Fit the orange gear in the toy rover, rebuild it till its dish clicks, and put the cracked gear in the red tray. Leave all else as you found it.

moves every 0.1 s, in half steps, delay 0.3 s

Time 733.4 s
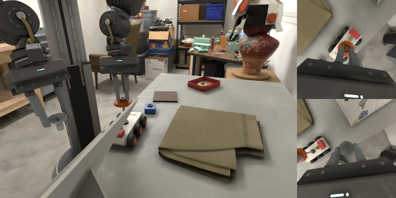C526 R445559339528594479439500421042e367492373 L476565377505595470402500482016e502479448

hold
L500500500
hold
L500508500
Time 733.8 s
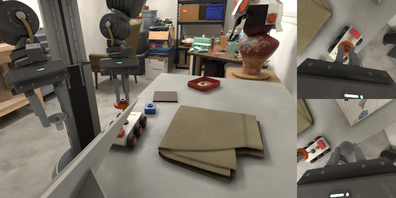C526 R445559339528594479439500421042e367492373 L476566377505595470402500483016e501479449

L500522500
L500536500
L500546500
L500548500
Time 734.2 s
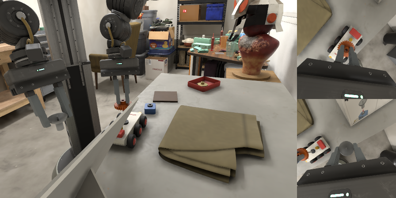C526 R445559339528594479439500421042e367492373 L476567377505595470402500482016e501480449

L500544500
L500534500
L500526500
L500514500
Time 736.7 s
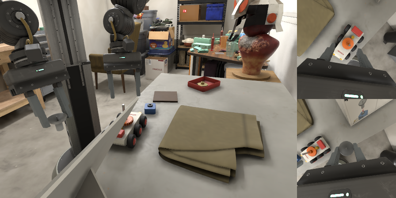C526 R445559338528594479439500421042e367492373 L479562382504595468401500486068e509478453

L541548594498514502500
L536560588500510500500e543520582
L529564579500508500500
L523558568500506500500
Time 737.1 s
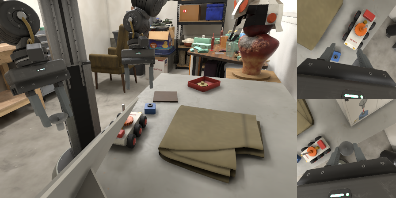C526 R445559339528594479439500421042e367492373 L489565401501594465400500498068e526480471

L515542548500504500500
L509526528
L504512511500502500500
L501506504
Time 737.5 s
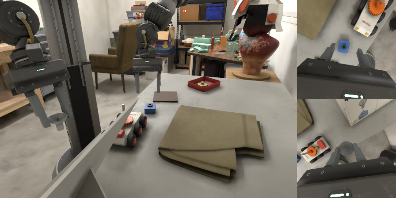C526 R445559339528594479439500421042e367492373 L495577417499594465400500504068e533485486

hold
hold
hold
L499518494
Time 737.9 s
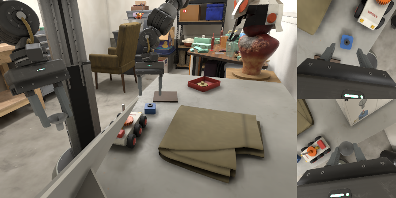C526 R445559339528594479439500421042e367492373 L497581421498594465400500505068e533486489

L499540485
L498556481
L500556480
L499544484
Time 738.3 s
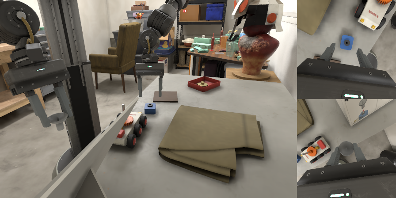C526 R445559339528594479439500421042e367492373 L497583420498594465400500505068e533487489

L498532487
hold
hold
L500500500
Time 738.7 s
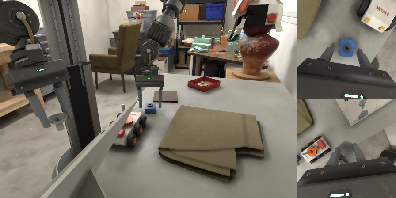C526 R445559339528594479439500421042e367492373 L497593416498594465400500505068e528492486

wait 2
L500500500500500500460
L500500500500500500460
L500500500500500500460
L500498500500500500460
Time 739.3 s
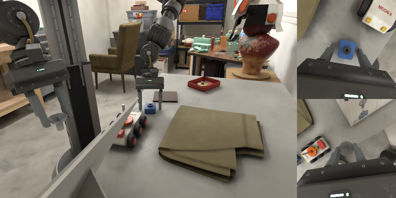C526 R445559339528594479439500421042e367492373 L497594416498594465400500505068e526494485

L500498500500500500460
L500498500500500500490
L500500500500500500490
L500500500500500500490
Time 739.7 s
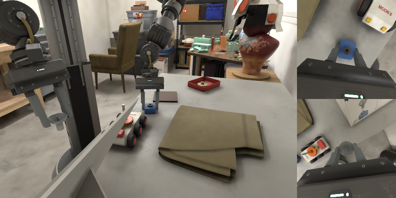C526 R445559339528594479439500421042e367492373 L497594416498594465400500505043e526494485

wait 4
L500476500
L500448500
L498420498
L497404495500502500500
L492394486
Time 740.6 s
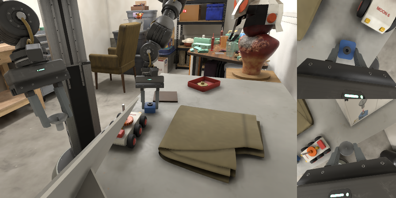C526 R445559339528594479439500421042e367492373 L497591416498594465400500505043e527493485

L489392475500504500500
L475408452500510500500
L463428430502514500500
L453456409502516500500
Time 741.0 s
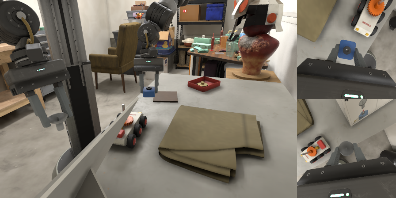C526 R445559339528594479439500421042e367492373 L496573414498593464400500506043e533484485

L447478398500518500500
L445494397500518500500e432486409
L447498398500518500500
L452508411498516500500
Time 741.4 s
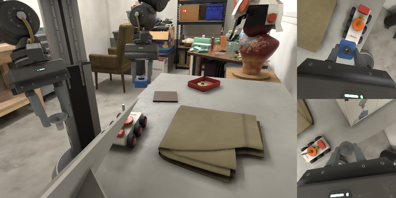C526 R445559339528594479439500421042e367492373 L488560400494594465401500515043e530476473

L461520429498512500500
L476524457
L491522482
L500516498500502500500
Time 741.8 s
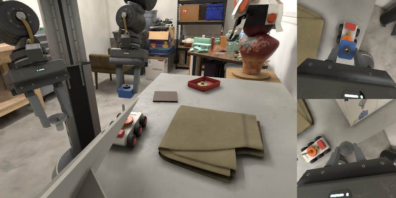C526 R445559339528594479439500421042e367492373 L478561381490594466404500527043e515474456

hold
L500502502
hold
hold
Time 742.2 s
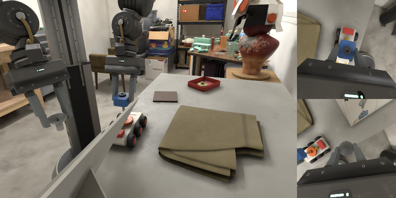C526 R445559339528594479439500421042e367492373 L476565377490594466404500529043e509476452

hold
hold
L502502500
L502506500
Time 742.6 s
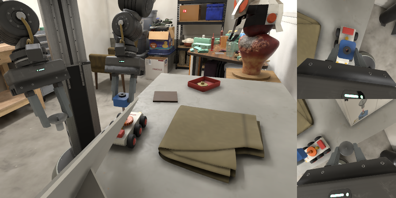C526 R445559339528594479439500421042e367492373 L476565377489594466404500529043e508476452

L500510502
L500510502
L500508500
hold
L500500500
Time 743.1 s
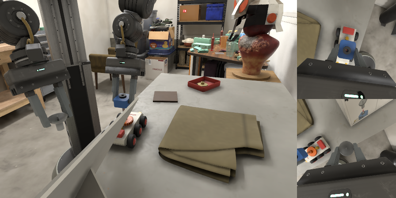C526 R445559339528594479439500421042e367492373 L476566377489594466404500529043e508477452

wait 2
L500514500
L500530500
L500540500
L500538500
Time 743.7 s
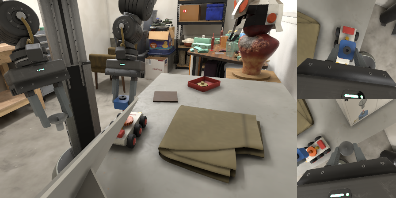C526 R445559339528594479439500421042e367492373 L476568377489594466404500529043e508478452

L500530500
L502520500
L502510500
hold
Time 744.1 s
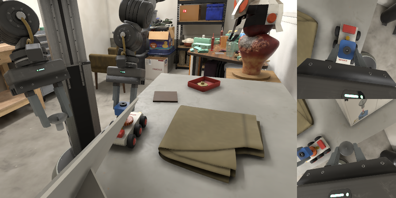C526 R445559339528594479439500421042e367492373 L476574377489594467404500529043e505481452

hold
L500502500500500500514
hold
hold
L500500500
